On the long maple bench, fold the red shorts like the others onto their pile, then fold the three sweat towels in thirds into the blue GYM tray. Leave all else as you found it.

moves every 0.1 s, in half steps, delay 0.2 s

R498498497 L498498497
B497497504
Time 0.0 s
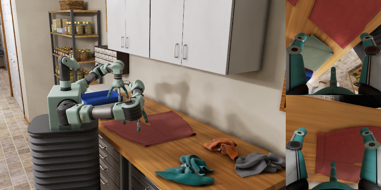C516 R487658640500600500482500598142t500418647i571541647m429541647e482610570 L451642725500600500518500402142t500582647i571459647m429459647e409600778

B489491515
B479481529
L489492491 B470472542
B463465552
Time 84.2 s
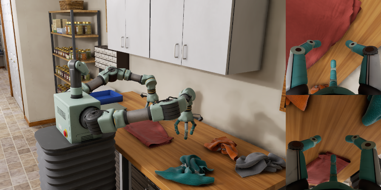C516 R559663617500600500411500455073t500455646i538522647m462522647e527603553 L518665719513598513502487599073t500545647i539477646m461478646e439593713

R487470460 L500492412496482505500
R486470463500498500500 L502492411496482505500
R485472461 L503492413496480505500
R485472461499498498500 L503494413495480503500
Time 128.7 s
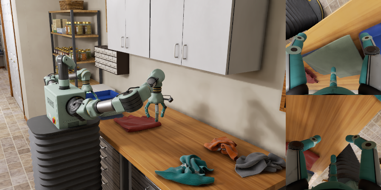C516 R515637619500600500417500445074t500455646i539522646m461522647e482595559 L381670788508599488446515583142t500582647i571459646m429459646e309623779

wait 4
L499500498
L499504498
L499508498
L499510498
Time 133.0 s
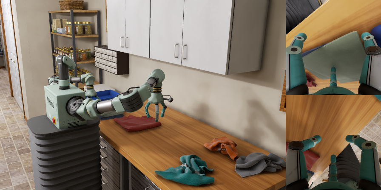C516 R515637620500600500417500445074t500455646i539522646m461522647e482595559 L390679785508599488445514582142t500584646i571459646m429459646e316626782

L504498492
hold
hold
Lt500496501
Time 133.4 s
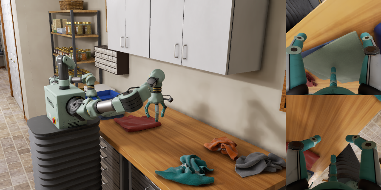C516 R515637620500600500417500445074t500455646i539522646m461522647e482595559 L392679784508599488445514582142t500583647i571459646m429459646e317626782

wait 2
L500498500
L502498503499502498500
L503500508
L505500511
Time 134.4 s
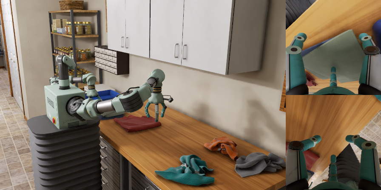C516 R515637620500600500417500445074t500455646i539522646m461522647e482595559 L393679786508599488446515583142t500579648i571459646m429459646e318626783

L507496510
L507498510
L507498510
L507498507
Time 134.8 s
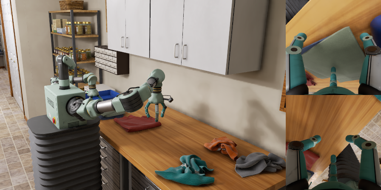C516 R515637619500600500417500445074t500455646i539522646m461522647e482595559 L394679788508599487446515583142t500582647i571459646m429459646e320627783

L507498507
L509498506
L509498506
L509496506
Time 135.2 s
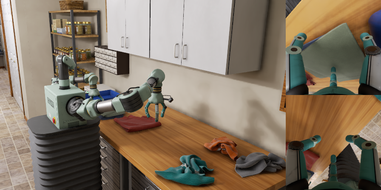C516 R515637620500600500417500445074t500455646i539522646m461522647e482595559 L396679790509599487446515583142t500582647i571459646m429459646e322627784

L507496507
L507498507
L509498506
L509498506
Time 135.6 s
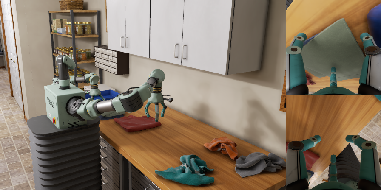C516 R515637619500600500417500445074t500455646i539522646m461522647e482595559 L398679792509599488446515583142t500582647i571459646m429459646e324627785

L509498506
L509498506
L511498505
L511496505
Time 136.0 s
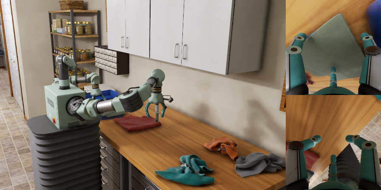C516 R515637619500600500417500445074t500455646i539522646m461522647e482595559 L400679793508599488446515583142t500582647i571459646m429459646e326627785

L511496505
L509496506500500500500
L509498506
L509498506
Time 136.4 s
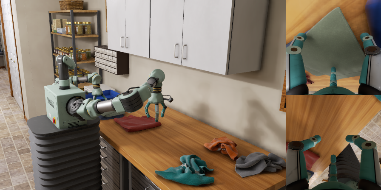C516 R515637619500600500417500445074t500455646i539522646m461522647e482595559 L402679794508599487446515583142t500582647i571459646m429459646e328628786

L509498506
L509496506
L509496506
L511498505
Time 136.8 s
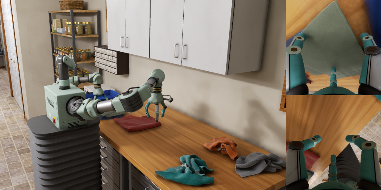C516 R515637619500600500417500445074t500455646i539522646m461522647e482595559 L404679796508599487446515583142t500582647i571459646m429459646e331628786

L511498505
L511498505
L509496506
L509498506e514494502
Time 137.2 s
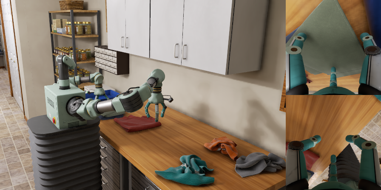C516 R515637619500600500417500445074t500455646i539522646m461522647e482595559 L406679797508599487446515583142t500582647i571459646m429459646e333628787

L509498506
L508498504
L509498506
L509498506
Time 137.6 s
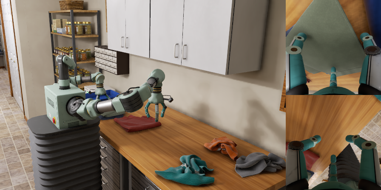C516 R515637619500600500417500445074t500455646i539522646m461522647e482595559 L409679799508599487446515583142t500582647i571459646m429459646e335627787

L509496506
L509496506
L509496506
L509498506
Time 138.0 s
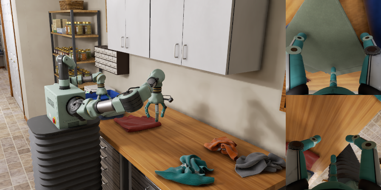C516 R515637619500600500417500445074t500455646i539522646m461522647e482595559 L410679800508599487446515583142t500582647i571459646m429459646e338627788

L509498506
L509498506
L509496506
L509496506
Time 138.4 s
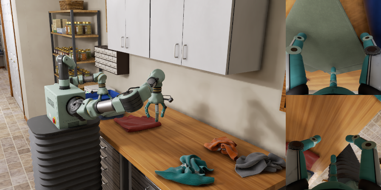C516 R515637619500600500417500445074t500455646i539522646m461522647e482595559 L413679802508599487446515583142t500582647i571459646m429459646e340627788

L509498506
L509498506
L509498506
L509498506
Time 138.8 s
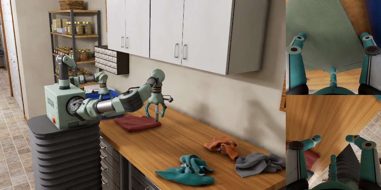C516 R515637619500600500417500445074t500455646i539522646m461522647e482595559 L414679803508599487446515583142t500582646i571459646m429459646e342627788

L509498506
L509496506
L509496506
L509498506
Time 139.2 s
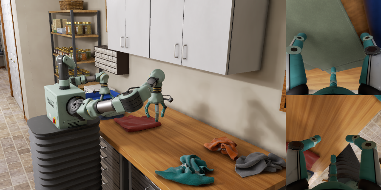C516 R515637619500600500417500445074t500455646i539522646m461522647e482595559 L416679805508599487446515583142t500582646i571459646m429459646e345627788

L511498505
L511498505t500499500
L509496506
L509496506
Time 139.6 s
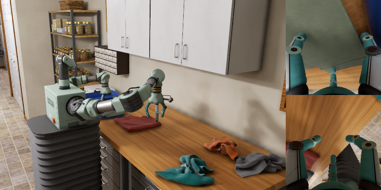C516 R515637619500600500417500445074t500455646i539522646m461522647e482595559 L419679806508599487446515583142t500583646i571459646m429459646e347627788

L509496506t500499501
L511498505
L511498505
L509498506
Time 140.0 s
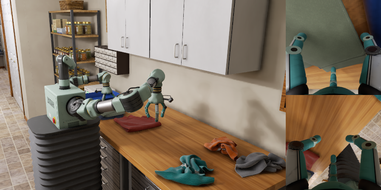C516 R515637619500600500417500445074t500455646i539522646m461522647e482595559 L421679808508599487446515582142t500583646i571459646m429459646e350627788

L509496506t500498500
L509496506
L509498503
L508498504
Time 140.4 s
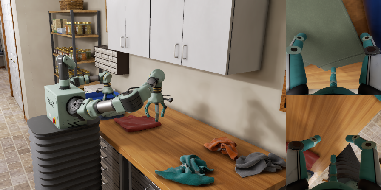C516 R515637619500600500417500445074t500455646i539522646m461522647e482595559 L423679809508599487446515583142t500582647i571459646m429459646e352627788

L509498506
L509496506t500499501
L508498504
hold
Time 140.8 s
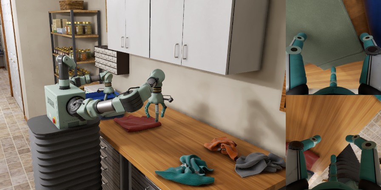C516 R515637619500600500417500445074t500455646i539522646m461522647e482595559 L425679810508599487446515583142t500581646i571459646m429459646e355627788

L502498499
Lt500499500
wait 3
L501496494
L501496492t500500501
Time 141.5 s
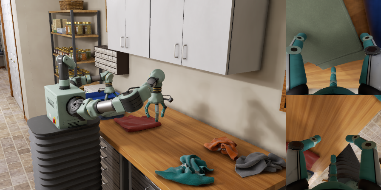C516 R515637619500600500417500445074t500455646i539522646m461522647e482595559 L426679811508599487446515583142t500582647i571459646m429459646e357627788

L504496488
L502498486
L504498485
L504498485
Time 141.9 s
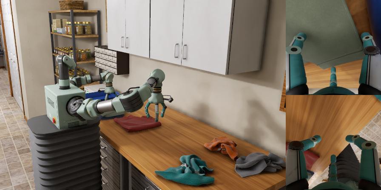C516 R515637620500600500417500445074t500455646i539522646m461522647e482595559 L426679810508599488446515583142t500584646i571459646m429459646e357627788

L504496485t500496500
L504496485
L505496487t500495500
L505496487t500497501
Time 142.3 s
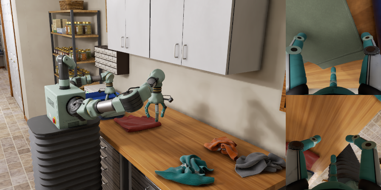C516 R515637620500600500417500445074t500455646i539522646m461522647e482595559 L427679808508599488446515583142t500583646i571459646m429459646e357627788

L505496487
L504498488
L501498492
hold
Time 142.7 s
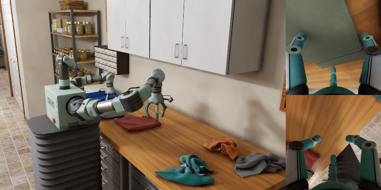C516 R515637620500600500417500445074t500455646i539522646m461522647e482595559 L429679806508599487446515583142t500582646i571459646m429459646e357627788

hold
L499486498
L497472500
L496456501t500498501
L494446502t500501500
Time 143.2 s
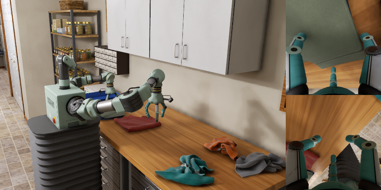C516 R515637620500600500417500445074t500455646i539522646m461522647e482595559 L429679805508599488446515583142t500582646i571459646m429459646e358627788

L494450502
L497460502
L497478500
hold
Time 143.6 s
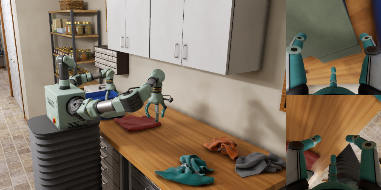C516 R515637619500600500417500445074t500455646i539522646m461522647e482595559 L429670805509599487446515583142t500581647i571459646m429459646e358622788

L497496500
hold
hold
R499502516500492500500t500496500i504502500m496502500 L501492484t500496499i496502500m504502500
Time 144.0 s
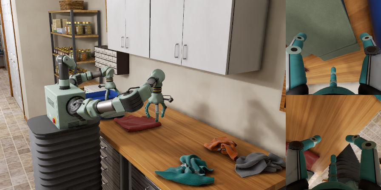C516 R515638619500600500417500445074t500455646i539522646m461522647e482595559 L428667806508599487446515583142t500581647i571459646m429459646e358621788

R502506535502484499500t500494500i505503500m495503500 L507488468501500502500t500488499i489506500m511506500
R506512561503474500500m495503500 L515480448504502502500t500488500i489506500m511506500
R509518576503468500500 L522478434504502502500t500490500i490506500m510506500
R511520585503462500500 L523476425504502502500t500493500i490506500m510506500
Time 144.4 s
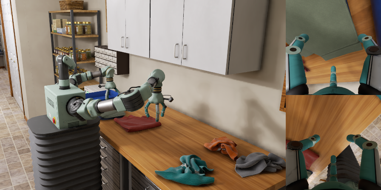C516 R516638624500600501420501439081t500451647i542524647m458524647e483594561 L429666802508599488446514583131t500574646i564463647m436463647e358621788

R509520586504462499500 L523478421505500504500i490506500m510506500
R509518584504462499500 L523478421505500504500t500495500i490506500m510506500
R507518580504462499500 L524478420505500504500t500494500i491506500m510506500
R508518578504460499500 L526480421504500502500t500493500i496503500m504502500
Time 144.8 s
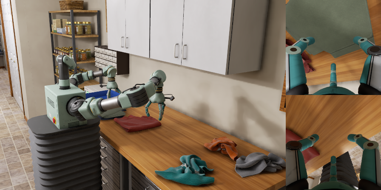C516 R518642638499600502435501424085t500449646i544525646m456525647e489593573 L434663791506599491446511584110t500565647i553469647m446469647e361619788

R507520576506460501500 L526482421504502502500t500492500i496502500m504502500
R507520573506462501500 L526486421505502504500t500491500i498501500m502501500
R505518570504462499500 L527488420505500504500t500497500i490505499m510506499
R504516565506462498500 L527490420505500504500t500501500i499501500m501501500
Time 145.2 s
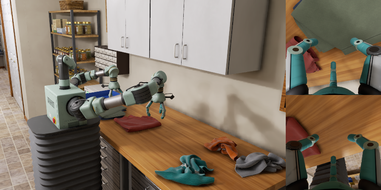C516 R519646653498600504456503410085t500449646i544525646m456525647e493594586 L439660776504600494446507584093t500557647i546474647m454473647e368618786

R503518561506462498500 L527490420504500502500t500498500
R503516557504462499500 L529492419504502502500
R501518553504462499500 L529494419505502504500
R499516552504468499500 L530496418505502504500i501499500
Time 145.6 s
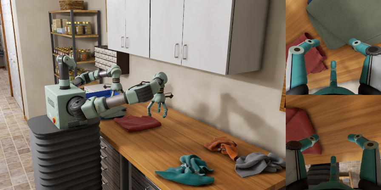C516 R521650666497600507480506402085t500449646i544525646m456525647e496595597 L444658761502600498446503584085t500554647i542476647m458476647e378616784

R497516548504474499500 L532498417505500504500
R498512546504480499500 L534500413505500504500
R498512546506480498500 L535500410505502504500
R498510543506480498500 L538502408504502502500
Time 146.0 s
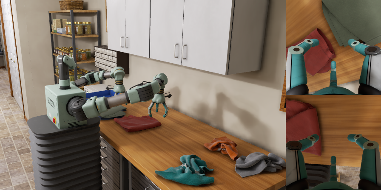C516 R521654678495600508504508400085t500449646i544525646m456525647e497597606 L452658744499600502447498585085t500551647i544475647m456475647e391615778

R500510542506480498500 L538502408504502502500
R497510541504480499500 L540506407507500503500
R496510539504480499500 L540506407507500503500
R496510537504480499500 L539508409507502503500
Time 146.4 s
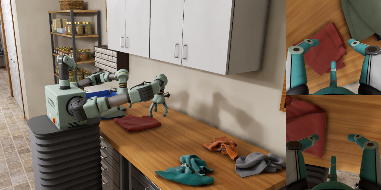C516 R521656685494599511515511402085t500449646i544525646m456525647e498599613 L458658729497600505448494585085t500551647i544475647m456475647e406614769

R498510536504480499500 L539508412504502502500
R497510534506480498500 L539510412504502502500
R495512535506480498500 L538512415504502502500
R495516531504480499500 L534514420507502503500e554508416
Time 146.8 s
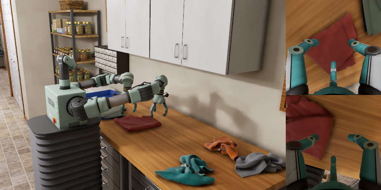C516 R521659693493599513530514406085t500449646i544525646m456525647e497601620 L468660710494599509449489585085t500551647i544475647m456475647e420613755

R495518531503480498500 L533516426
R495522528503480498500 L530518431504500502500
R494526526504482499500 L527520437504500502500
R494536523504486499500 L523530442504502502500e530508431
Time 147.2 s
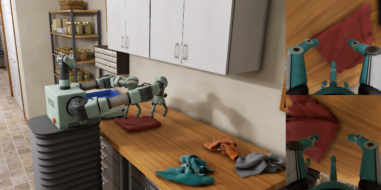C516 R521663699492599514542517411085t500449646i544525646m456525647e497604625 L475664695492599513450485585085t500551647i544475647m456475647e430614740

R495546521 L519542450503502500500e523516442
R494552516502496499500 L514548464
R495544513 L510544476
R495526506 L504528488
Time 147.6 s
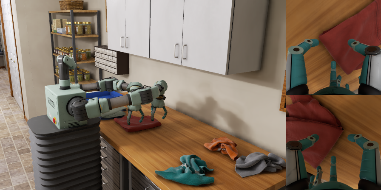C516 R520670704491598516549519415085t500449646i544525646m456525647e497608629 L480670685491598515451482585085t500551647i544475647m456475647e436616727

hold
hold
hold
L496498501
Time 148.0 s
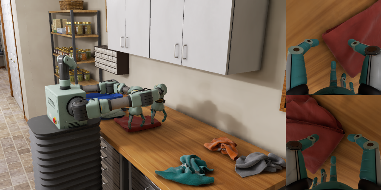C516 R520676705490598516550519415085t500449646i544525646m456525647e497612631 L481675682491598515451482585085t500551647i544475647m456475647e437620724

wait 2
R496498501
R496498501
R496498501 L495496503
R496498501
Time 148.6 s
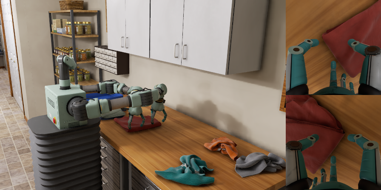C516 R520675705491598516549519415085t500449646i544525646m456525647e497612630 L481675682491598515451482585085t500551647i544475647m456475647e437620724

hold
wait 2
R497500500 L497500500
R497504500 L497504500
R496508498 L497510500
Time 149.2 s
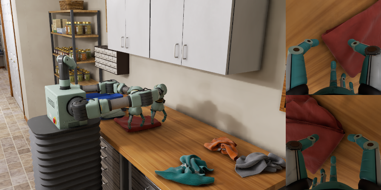C516 R520676705491598516550519415085t500449646i544525646m456525647e497612631 L481675683491598515451482585085t500551647i544475647m456475647e437620724

R496512498 L497514500
R498514497 L498514497
R499514498 L498514497
R497514500 L497514500
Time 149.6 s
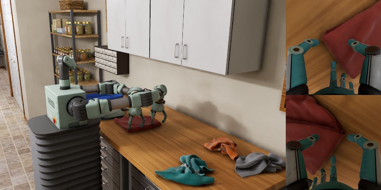C516 R520677705491598516550519415085t500449646i544525646m456525647e497613630 L481677682491598515451482585085t500551647i544475647m456475647e437621724

R497514500 L497516500
R496514501 L496516501
R496514501 L496516501
R496514501 L496514501
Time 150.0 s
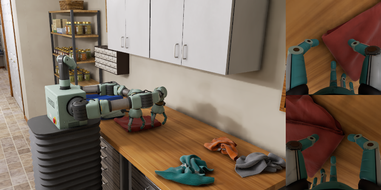C516 R520681705490598516550519415085t500449646i544525646m456525647e498615630 L481681682491598515451482585085t500551647i544475647m456475647e437623724

R497514500 L498514501
R496512498 L497512500
R496508498 L497508500
hold
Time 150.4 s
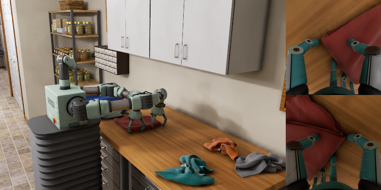C516 R520684705491598516550519415085t500449646i544525646m456525647e498617631 L481684682491598515451482585085t500551647i544475647m456475647e437626724

R496500501 L496500501
hold
Lm500499500
hold
